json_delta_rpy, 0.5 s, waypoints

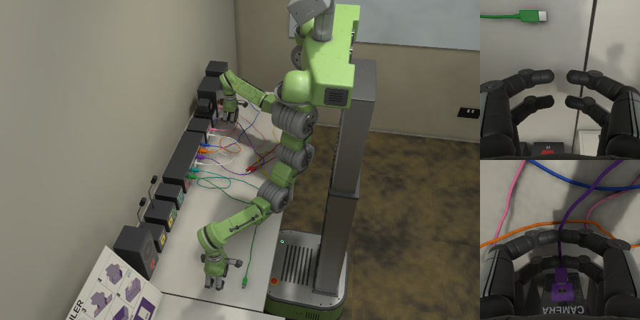R 462 -355 886, 1 0 -100, 2 100 0, 0, tips 19 -7 131, 18 6 132, -18 8 131, -18 -8 131. L 275 543 926, 0 0 -100, -1 100 0, 13, tips 19 15 130, 18 -15 131, -18 -15 130, -18 15 131. Base. Camera -31 1261 2249, 20 -69 -70, -97 -24 -4

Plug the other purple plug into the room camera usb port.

{"right": {"position": {"x": 24.7, "y": -0.2, "z": 0.0}, "rotation": {"roll": 0.1, "pitch": 5.1, "yaw": 0.8}, "thumb": {"thumb_x": 0.0, "thumb_y": 9.3, "thumb_z": -6.3}, "index": {"index_x": 0.0, "index_y": -14.1, "index_z": -9.3}, "middle": {"middle_x": 0.0, "middle_y": -12.1, "middle_z": -7.3}, "ring": {"ring_x": 0.0, "ring_y": 12.1, "ring_z": -7.3}}, "left": {"position": {"x": 0.2, "y": 0.5, "z": -0.4}, "grip": 0.11, "thumb": {"thumb_x": 0.0, "thumb_y": 0.2, "thumb_z": 0.1}, "index": {"index_x": 0.0, "index_y": -0.3, "index_z": 0.1}, "middle": {"middle_x": 0.0, "middle_y": -0.3, "middle_z": 0.1}, "ring": {"ring_x": 0.0, "ring_y": 0.3, "ring_z": 0.1}}, "base": {"forward": 0.4, "left": 0.0, "turn_left": 0.0}}
